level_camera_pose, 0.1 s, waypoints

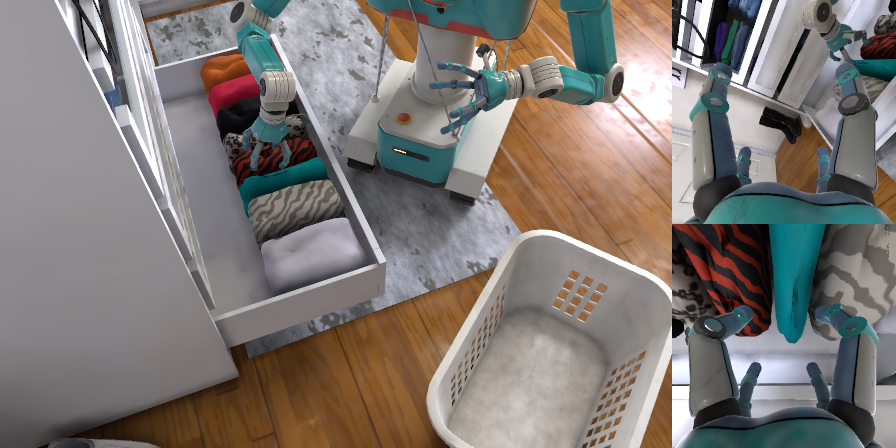R -224 1057 981, -27 96 -9, -41 -20 -89, 88, tips 0 -51 123, 50 0 123, 0 50 123, -50 0 123. L 192 811 897, -98 7 -18, -15 30 94, 126, tips 0 73 123, 73 0 123, 0 -73 123, -73 0 123. Camera 1398, -3 81 58, 100 4 0
R444764495473596491459480411088t500500500i500500500m500500500r500500500 L548703474402507482485530594126t500500500i500500500m500500500r500500500

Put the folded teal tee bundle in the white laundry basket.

R443776492473596490459480411088i500500499m500500499r500500499
